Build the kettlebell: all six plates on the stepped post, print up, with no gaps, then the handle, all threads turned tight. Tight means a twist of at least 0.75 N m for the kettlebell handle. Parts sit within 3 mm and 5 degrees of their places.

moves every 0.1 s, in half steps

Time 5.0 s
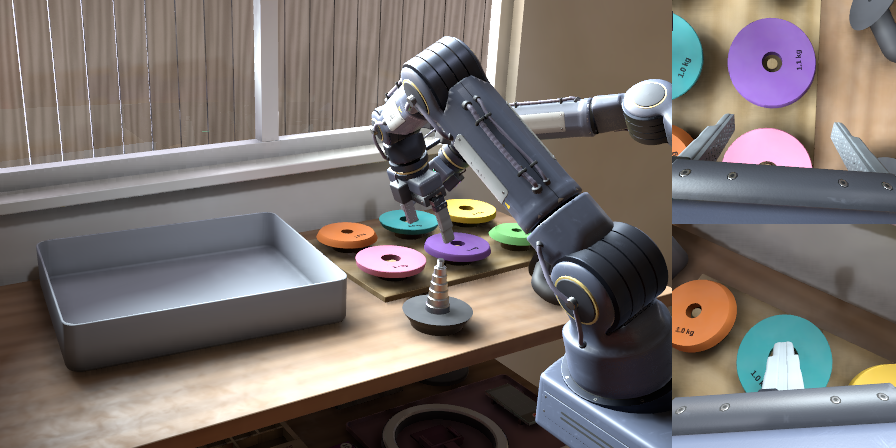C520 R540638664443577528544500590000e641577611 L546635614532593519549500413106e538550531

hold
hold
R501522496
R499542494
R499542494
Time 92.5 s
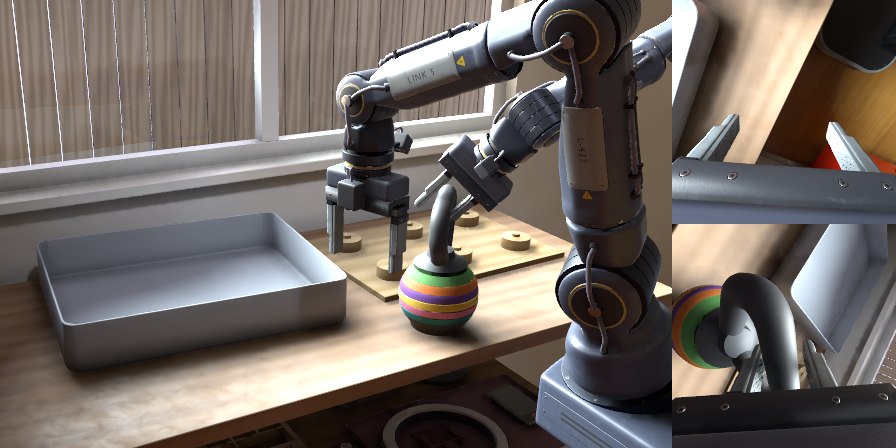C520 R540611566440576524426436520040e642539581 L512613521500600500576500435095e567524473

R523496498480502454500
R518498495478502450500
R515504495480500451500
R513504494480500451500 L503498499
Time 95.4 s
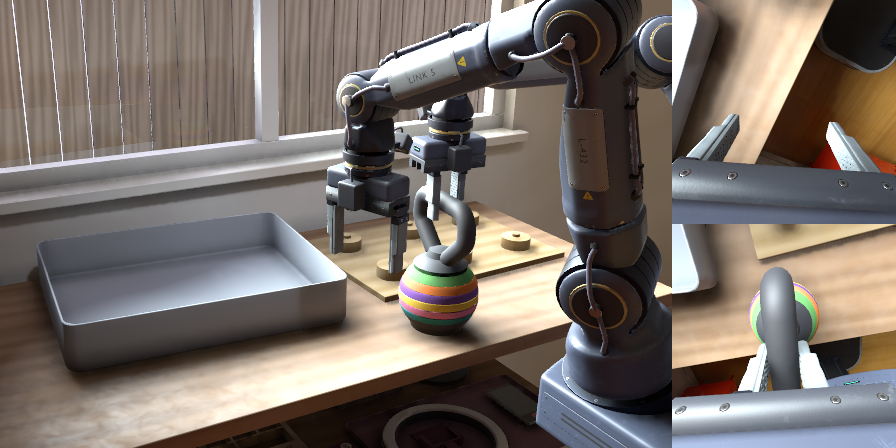C520 R545611564500600500595500532029e623544568 L512613521500600500576500435095e567524473

R499498502500596500500e495496485
R499498502500558500500
R499498502500522500500
hold
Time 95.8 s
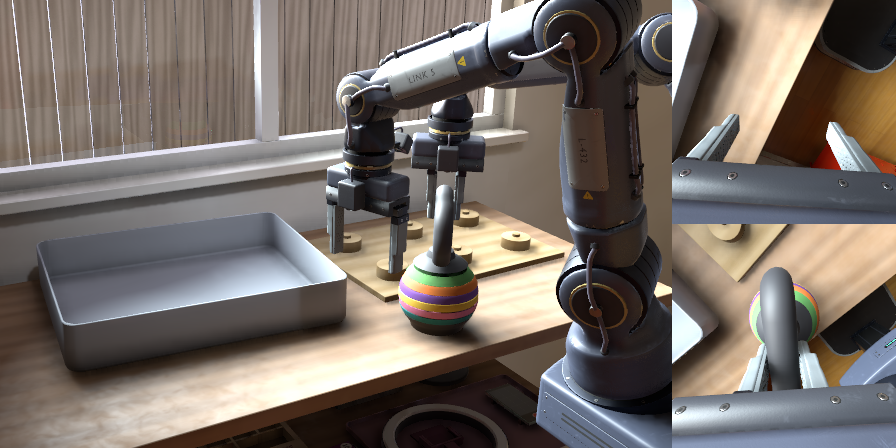C520 R545611564500600500599500487029e623544566 L512613521500600500576500435095e567524473

hold
R499494502500500500521
R502488501
R502470501
R501450503500498500490
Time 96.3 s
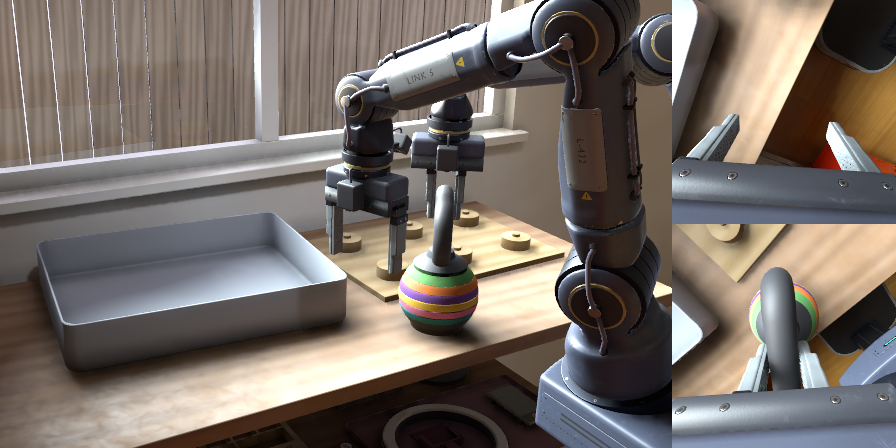C520 R544609564499600500599501487037e623543566 L512613521500600500576500435095e567524473

R491428513502498508490
R481444528502500511460
R463466552505500515460
R454494563503500517467
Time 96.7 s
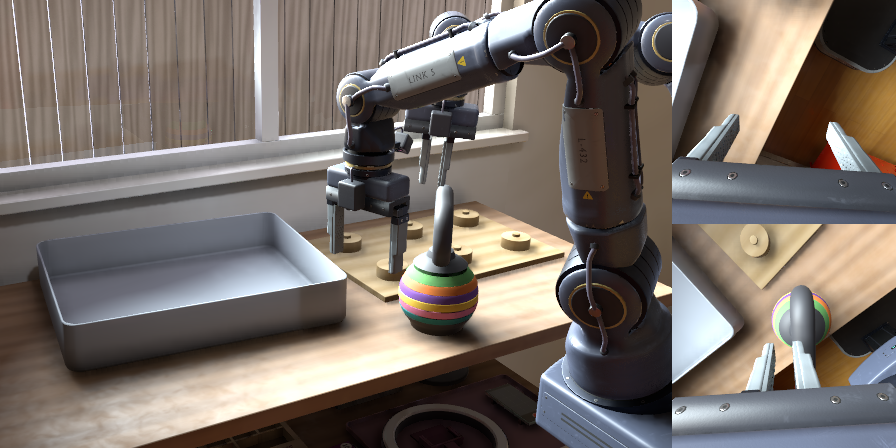C520 R539599572491600502599509487020e623543566 L512613521500600500576500435095e567524473

R472528546503500517500
R499546523503500514500
R529538514502498508500
R546516514
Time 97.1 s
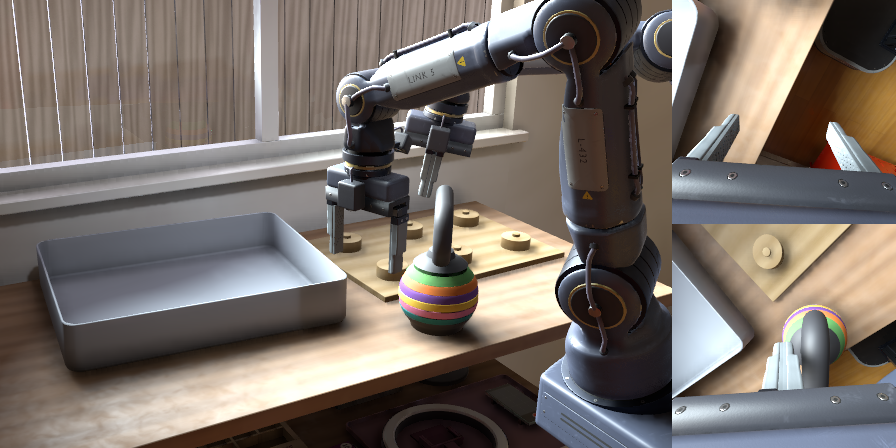C520 R539606578483599503598517488000e626543570 L512613521500600500576500435095e567524473

R565502507502496501500
R578500491502494501500
R586500463501494498500e572458500
R579498435501494498500e564462487
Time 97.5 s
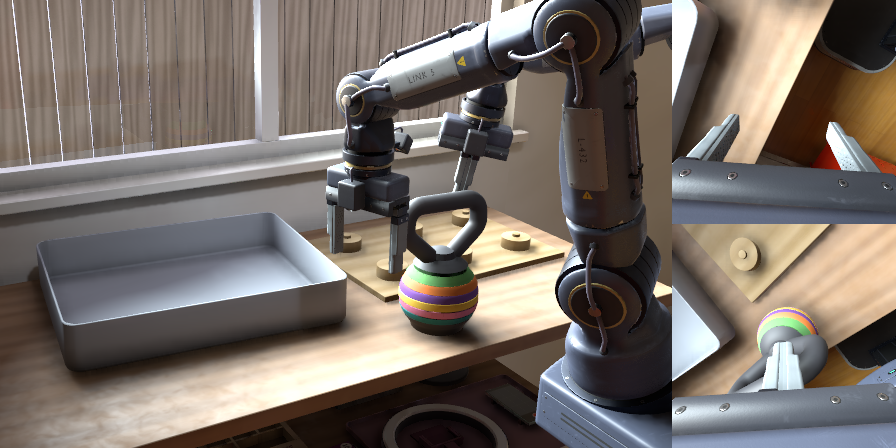C520 R554607574483598504598518492000e640534571 L512613521500600500576500435095e567524473

R549498408501492498500
R513498396501492498500
R469498401501492498500
R436498419500492500500
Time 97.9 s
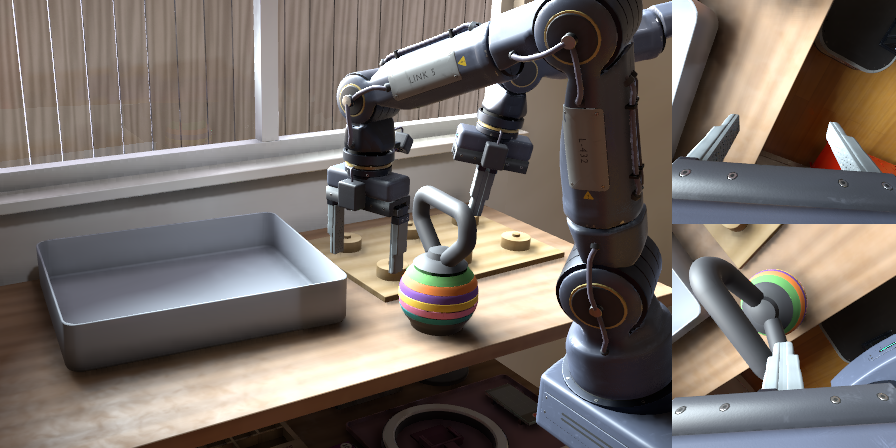C520 R554607555483598504598517497000e641531564 L512613521500600500576500435095e567524473

R408500454500492500500
R400500492500492500500
R404500533499492502500
R424500568500494500500
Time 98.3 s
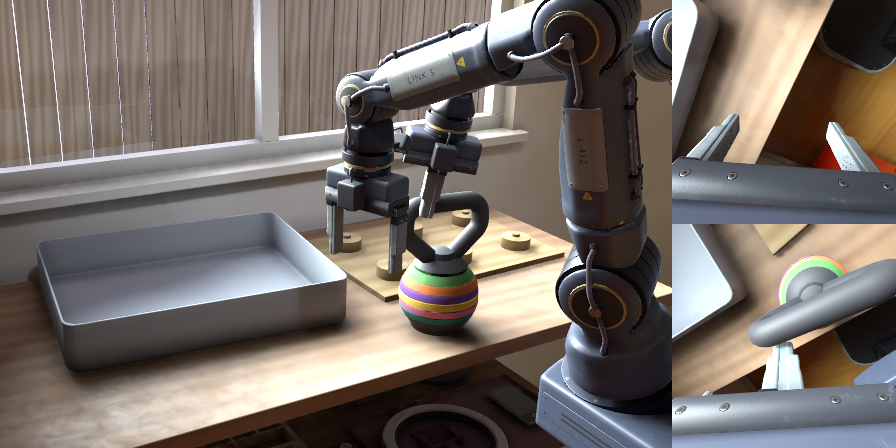C520 R535607555484599503599516502000e624541561 L512613521500600500576500435095e567524473

R463498593502494501500
R497498603503492502500
R540498600503492502500
R573500574502494501500e567468554
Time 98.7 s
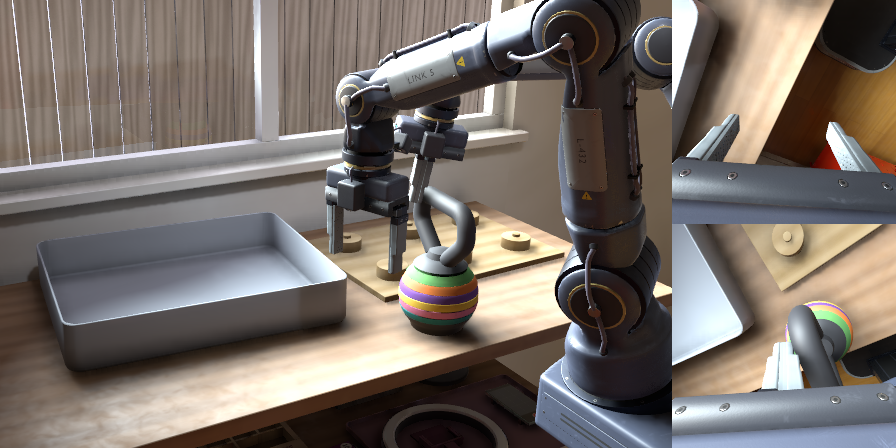C520 R536607575483599503598516508000e622545568 L512613521500600500576500435095e567524473

R598498540502494501500
R606498503502494501500
R597498461503492499500
R577498426501492498500
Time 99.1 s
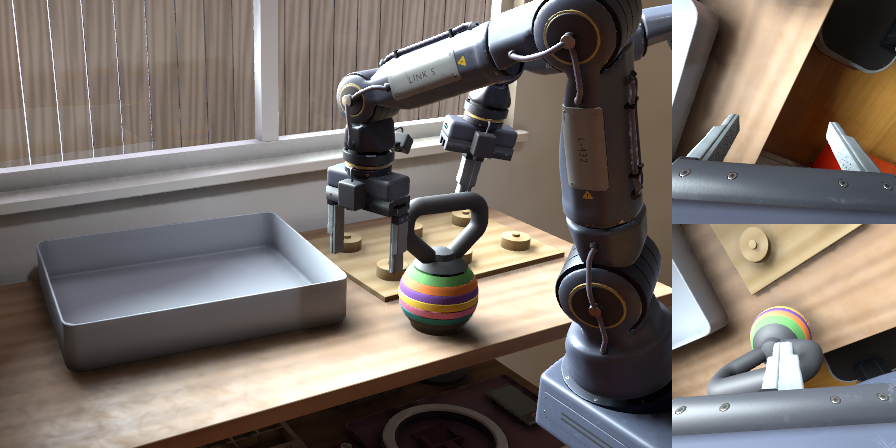C520 R555607573482598504598518513000e641535573 L512613521500600500576500435095e567524473

R540500402501492498500
R503500397501494498500
R463498404499492497500
R430498428499492497500
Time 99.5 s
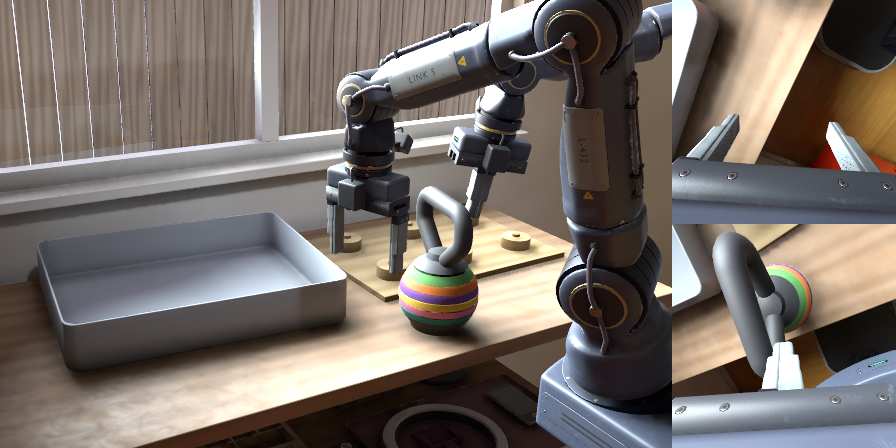C520 R553607554483598504597516518000e640532566 L512613521500600500576500435095e567524473

R409500464500492500500
R400500496499492502500
R410500542501494503500
R432498575502494501500
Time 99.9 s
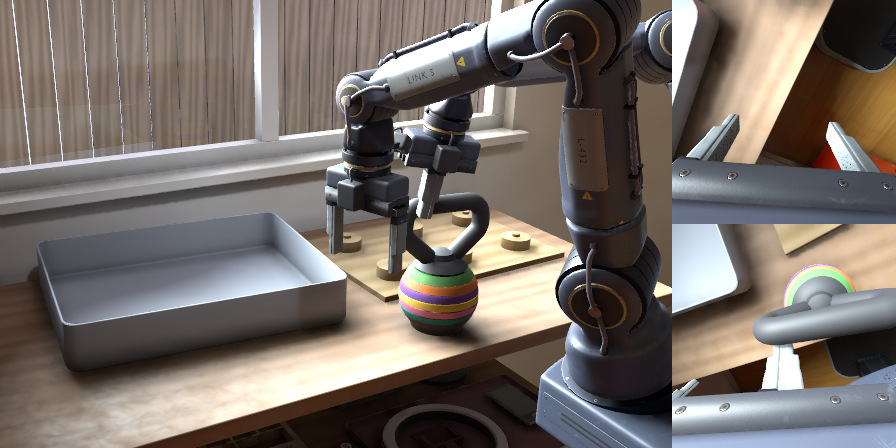C520 R534607556483599503596515523000e623542562 L512613521500600500576500435095e567524473

R470498597502494501500
R506500604502492501500e509518552
R548500591502492501500
R581498570502494501500
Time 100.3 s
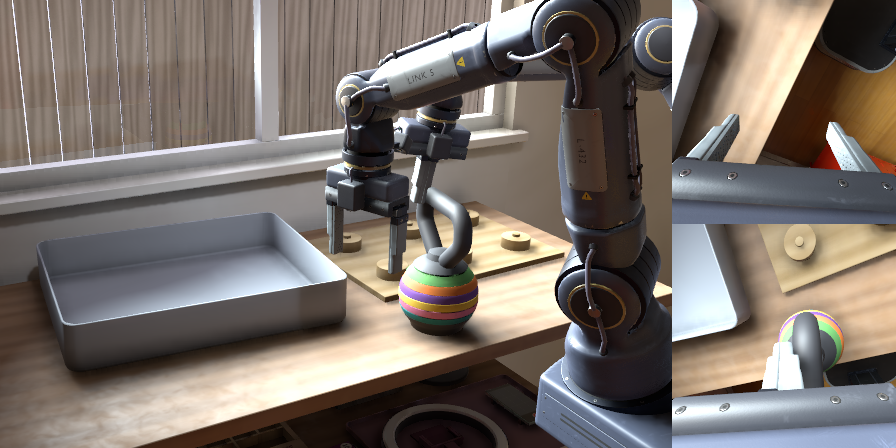C520 R537608575483599503595516528000e623546571 L512613521500600500576500435095e567524473

R598496529502494501500
R606498495503494499500
R591498449503492499500
R567500420501492498500
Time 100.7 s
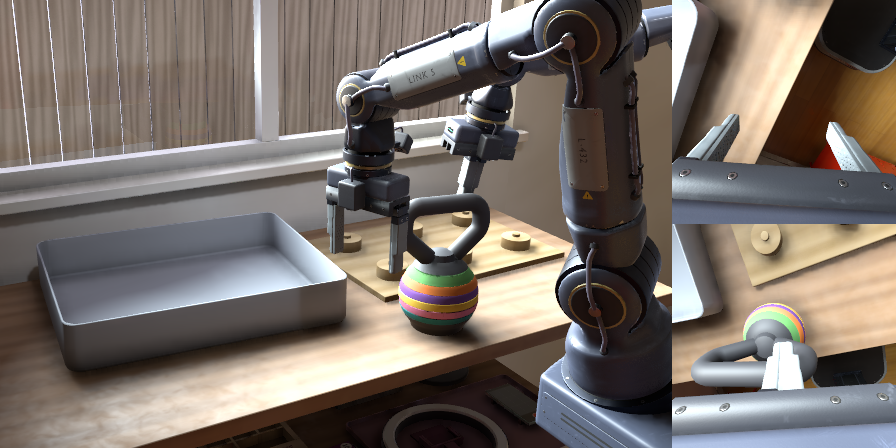C520 R555608572482598504593516533000e641535574 L512613521500600500576500435095e567524473

R533500399501492498500
R495498394501492498500
R453498412500492500500
R422498432498492499500e418534475
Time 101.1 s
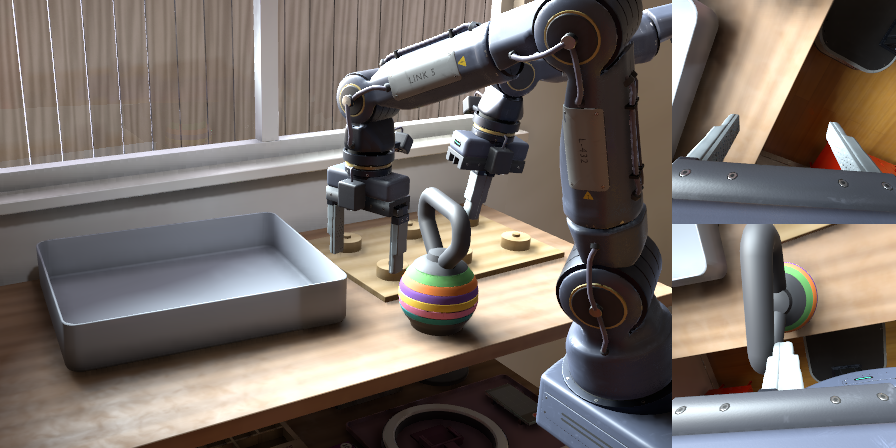C520 R552608554483598504592514538000e639533567 L512613521500600500576500435095e567524473

R404500471500494500500e408550483
R401500509500494500500
R415500552502492501500
R442500581502492501500
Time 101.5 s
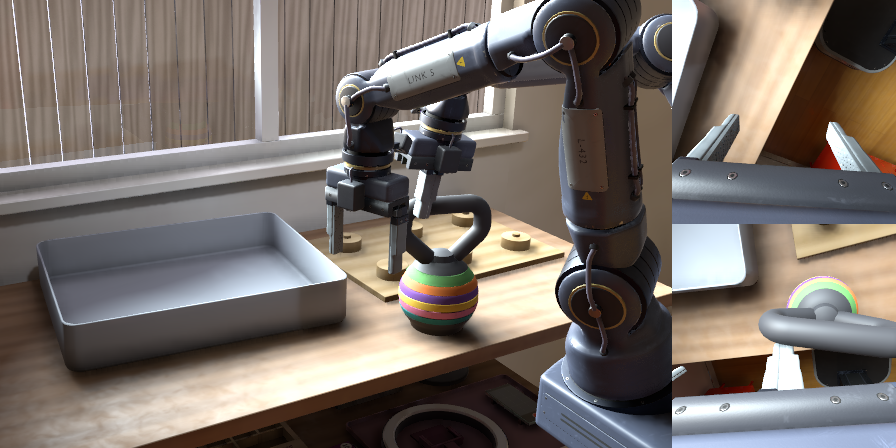C520 R533608557484599504590513543000e622544564 L512613521500600500576500435095e567524473

R480500599501494503500
R515500605501494503500
R557498588502494501500
R586498559502492501500
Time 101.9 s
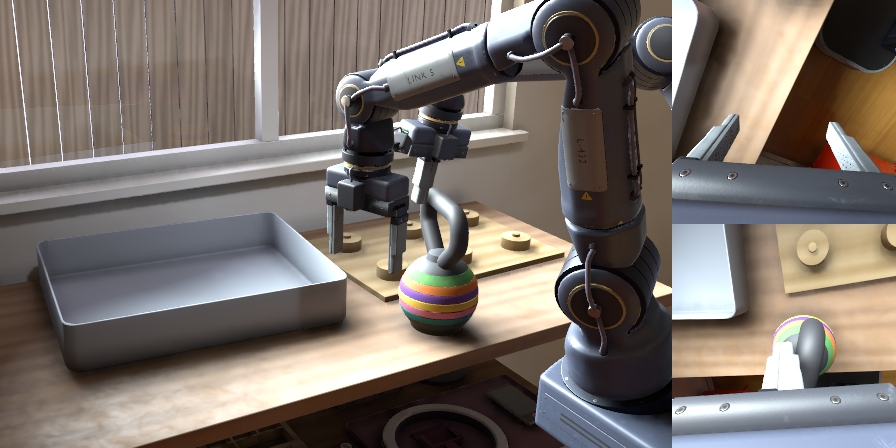C520 R538608576483599503587514547000e624546573 L512613521500600500576500435095e567524473

R603498522503492499500
R604498484503494499500e589450513
R587498447503494499500
R566498426501494498500
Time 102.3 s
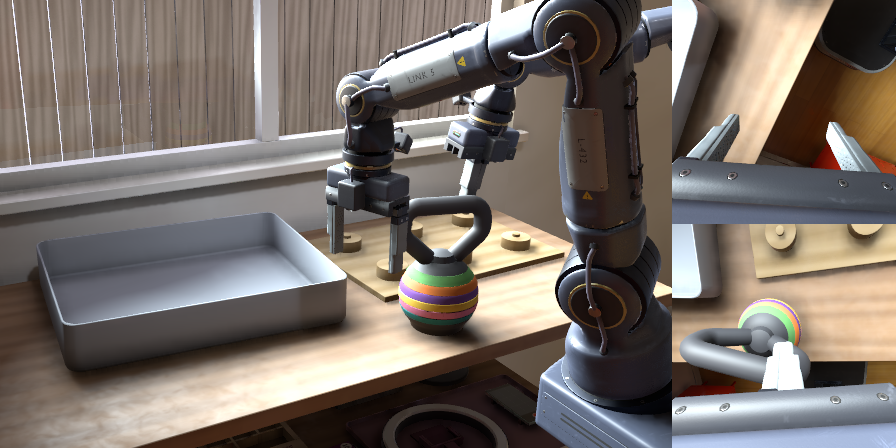C520 R556608572482598504585514551000e642536576 L512613521500600500576500435095e567524473

R533498421501494498500
R508498429501496498500
R495500446498496499500
R494494462498496499500
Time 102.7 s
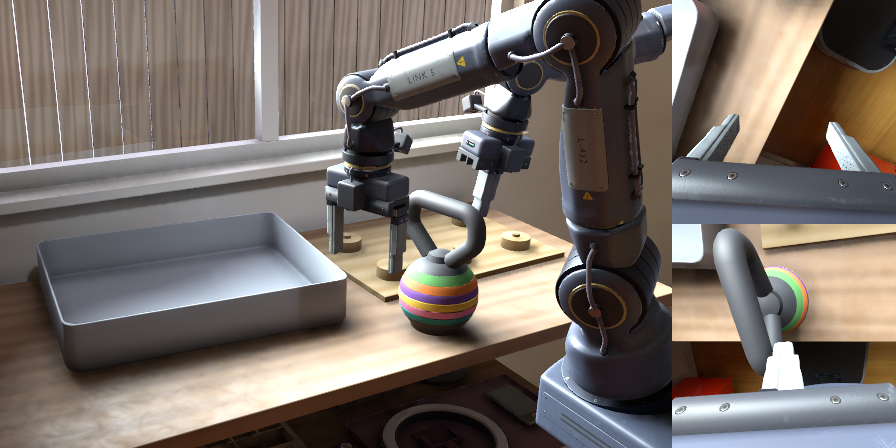C520 R558608559483598504583513554000e643533571 L512613521500600500576500435095e567524473

R499470487499498494500
R501448506498500492540
R473454523496500488540
R444478530497500483540
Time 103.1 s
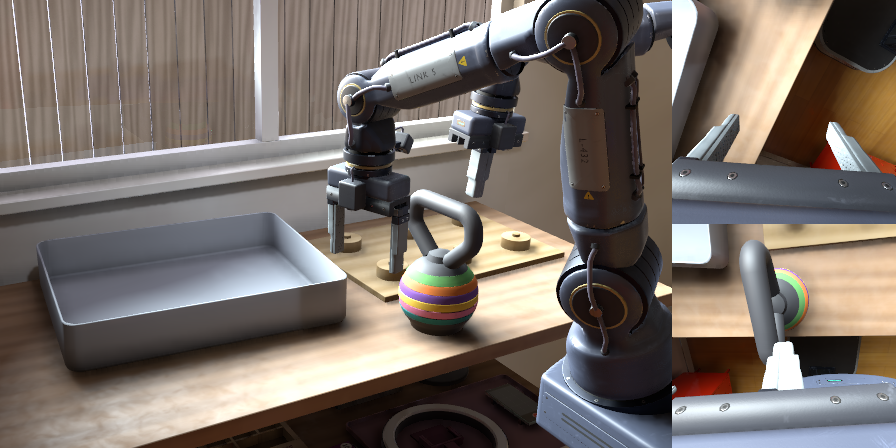C520 R554600560490599502584508554000e639534570 L512613521500600500576500435095e567524473

R436500528498500482540
R451508523498500482540
R477506513498500489540
R495502504499500497535
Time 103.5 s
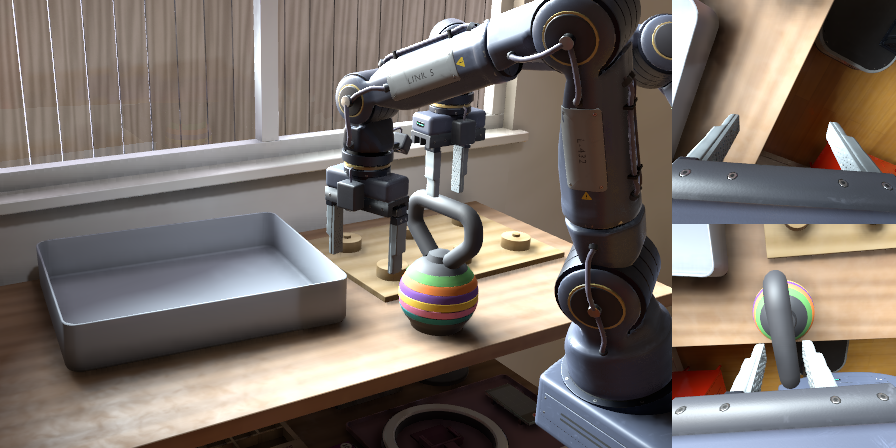C520 R545601565501600500584500554046e623544568 L512613521500600500576500435095e567524473

hold
hold
hold
hold
R503528499500496500492
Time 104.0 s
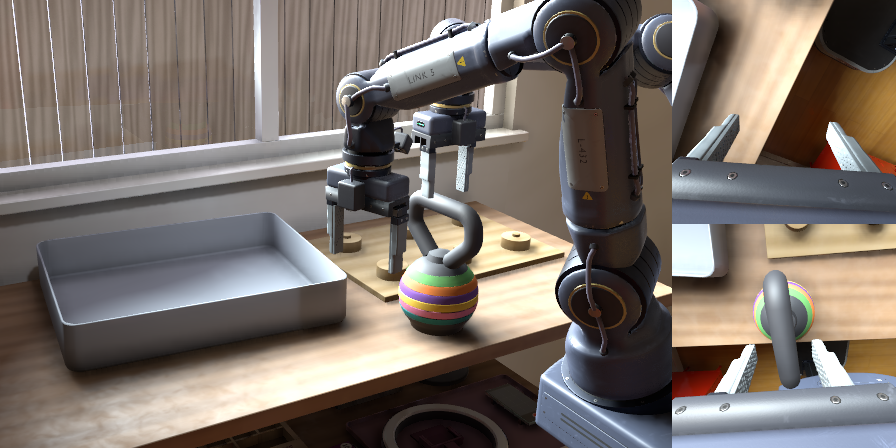C520 R545601564500600500584500554060e623544568 L512613521500600500576500435095e567524473

R502556501500494500500
R502562501500492500500
R500544500500492500500
R501524498500494500500
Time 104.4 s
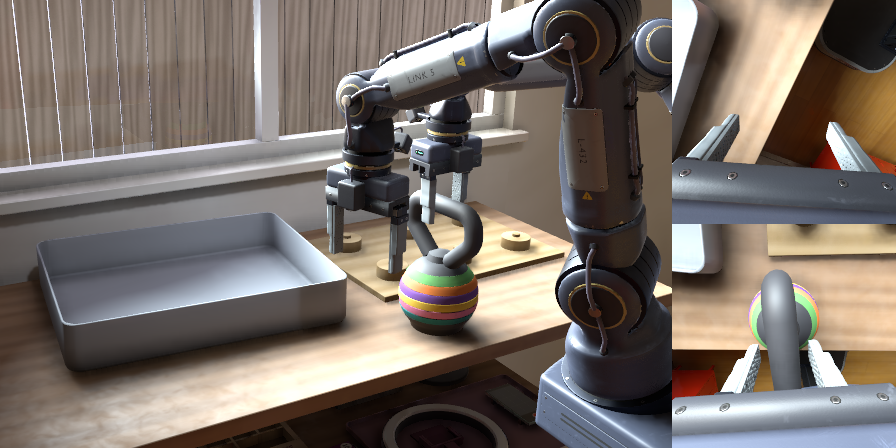C520 R545613565501600500581500559052e622546570 L512613521500600500576500435095e567524473

hold
hold
R504496501500500500460
R503498499500500500460
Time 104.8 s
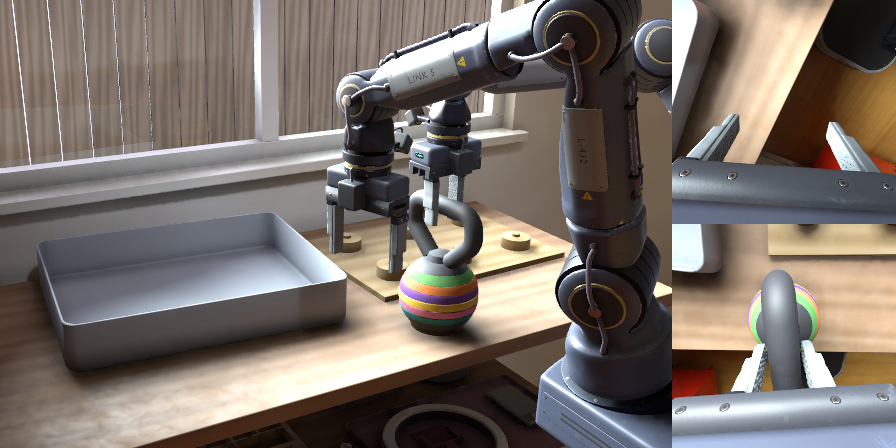C520 R545613565501600500581499559031e622546570 L512613521500600500576500435095e567524473

R503498499501500503462
hold
hold
R501498498500500500500
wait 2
R501498498500538500500e500500500
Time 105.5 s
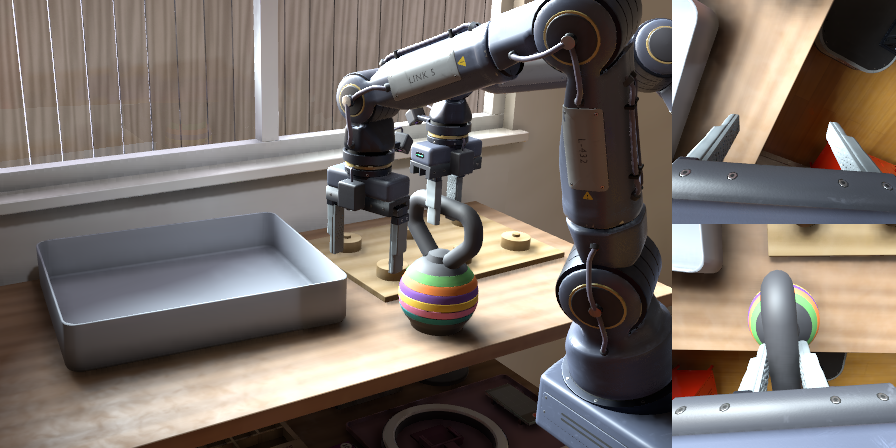C520 R545613565500600500581500559029e622546570 L512613521500600500576500435095e567524473

R501498498500576500500
R501498498500590500500
R501498498500586500500
R501498498500578500500
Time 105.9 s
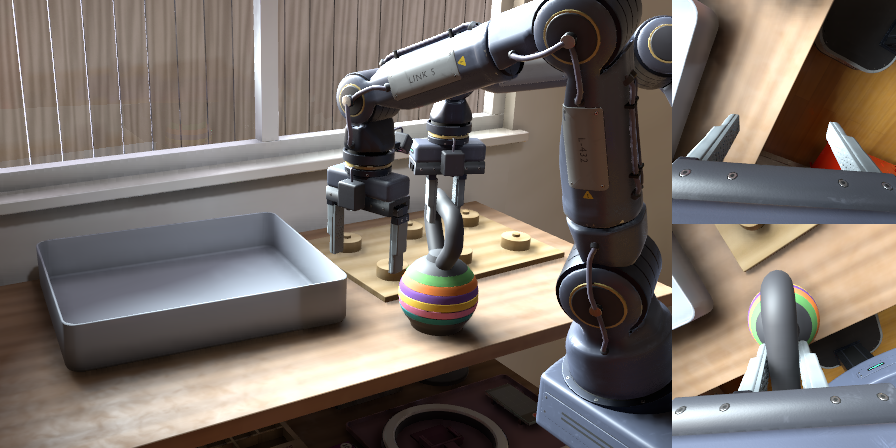C520 R545613565500600500599500513029e623545568 L512613521500600500576500435095e567524473

R499498497500574500500
R499498497500568500500
R499498497500564500500
R499498497500560500500
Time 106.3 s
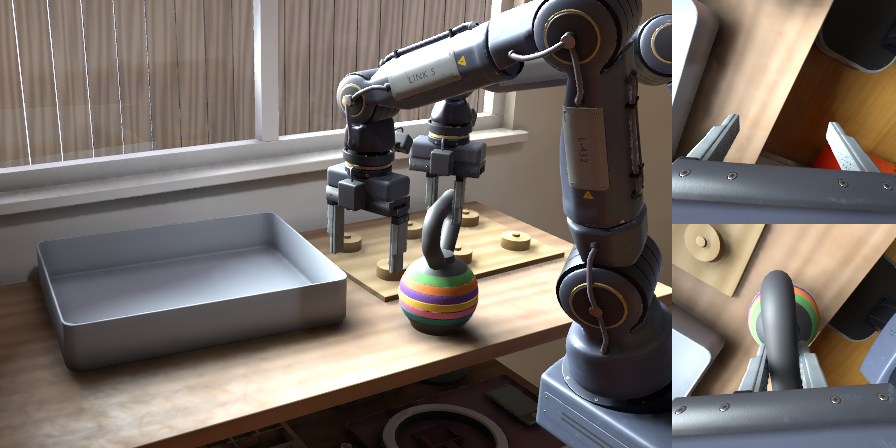C520 R545613565500600500591500458029e623543565 L512613521500600500576500435095e567524473

R498498499500554500500
R498498499500536500500
hold
hold
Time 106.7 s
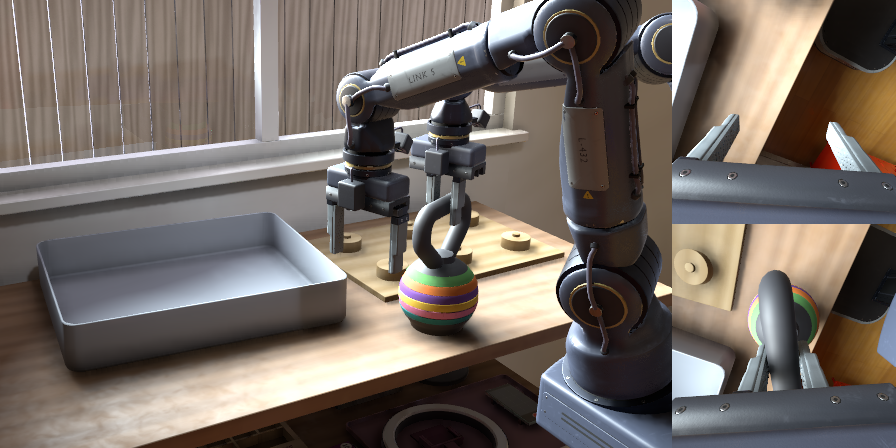C520 R545613565501600500580499441029e622543563 L512613521500600500576500435095e567524473

R503498499500500500500
hold
hold
hold
hold
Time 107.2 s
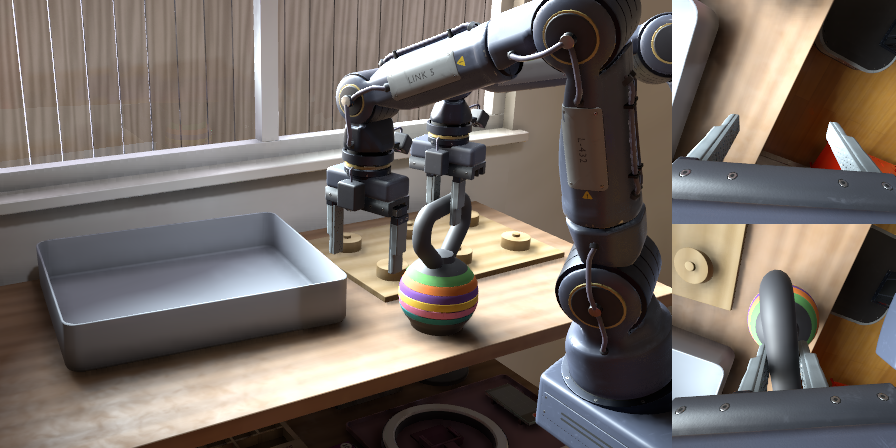C520 R545613565501600500581499442029e622543563 L512613521500600500576500435095e567524473

R503498499500508500500
R503498499500514500500
R503498499500518500500
R503498499500500500500
hold
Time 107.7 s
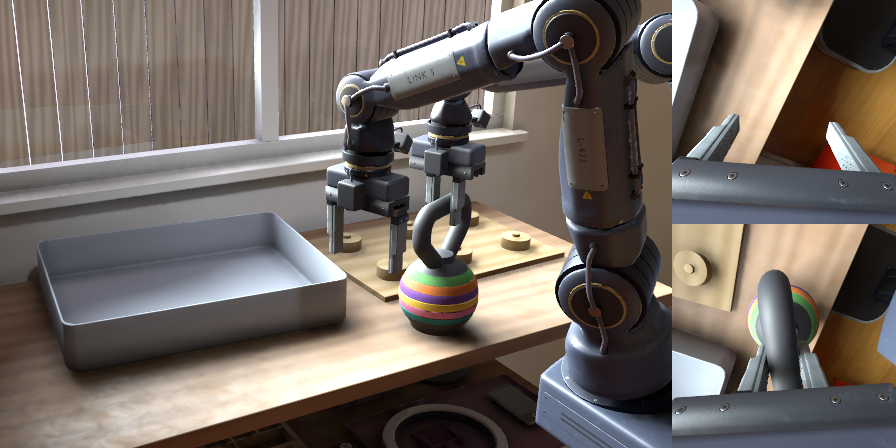C520 R545613565501600500581499441029e622543563 L512613521500600500576500435095e567524473

hold
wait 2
R503498499499502502540
R503498499501502503540
R503490499501502503540
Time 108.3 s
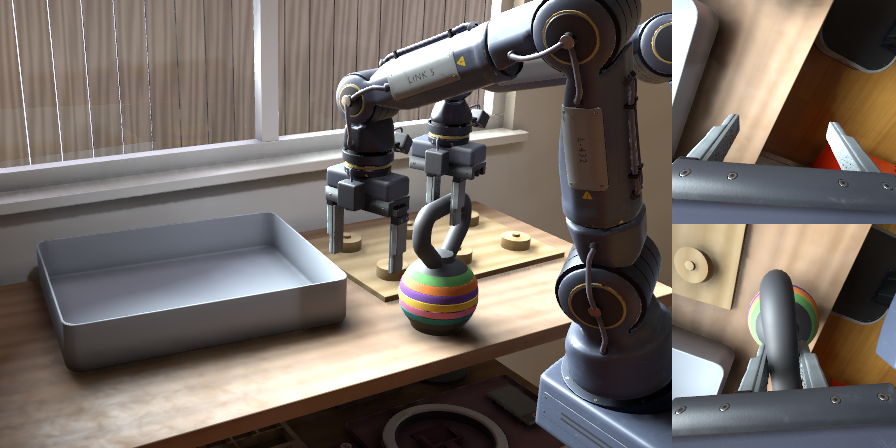C520 R545613565501600500581499442029e623543563 L512613521500600500576500435095e567524473

R503482499501502503540
R503466499501502503539
R504458498
R503444499
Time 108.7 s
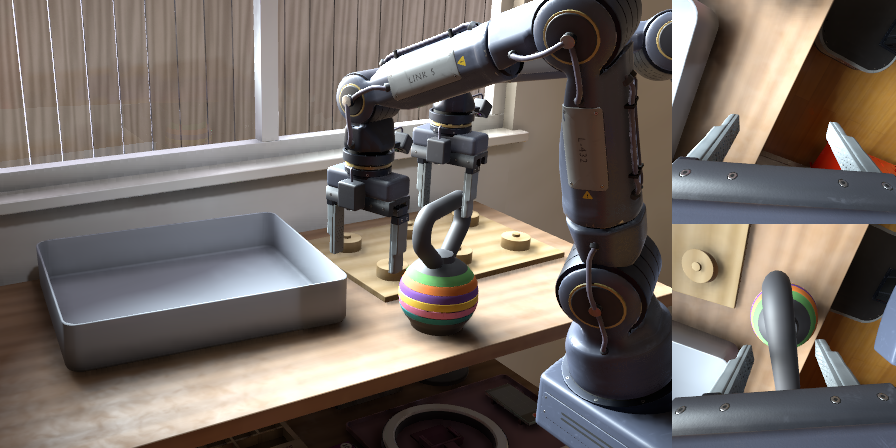C520 R545607565499600500581501441070e624541562 L512613521500600500576500435095e567524473

R503432499
R503432499
R504442498
R503456499
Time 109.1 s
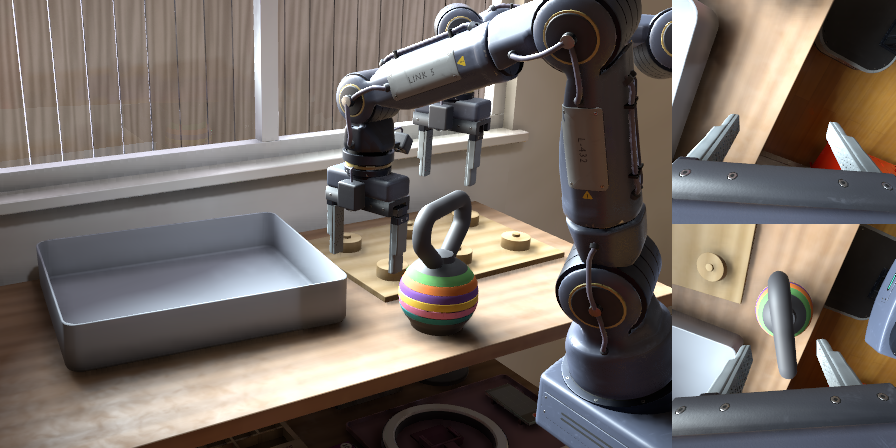C520 R545594565499600500581501441070e624540560 L512613521500600500576500435095e567524473

R503472499
R503486499
hold
hold
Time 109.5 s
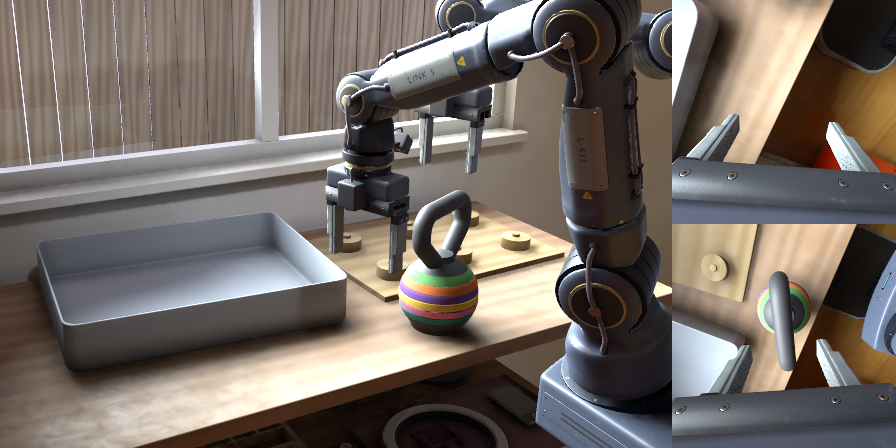C520 R545591565499600500581500441070e624541560 L512613521500600500576500435095e567524473

hold
hold
hold
hold
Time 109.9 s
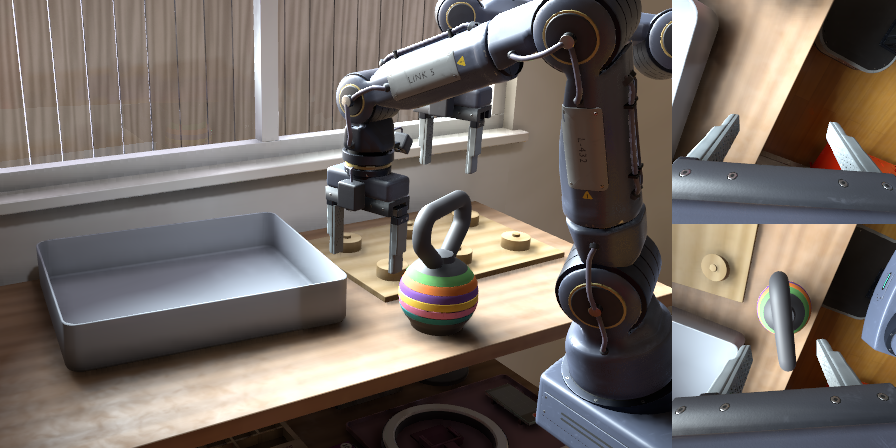C520 R545591565499600500581500441070e624541560 L512613521500600500576500435095e567524473

hold
hold
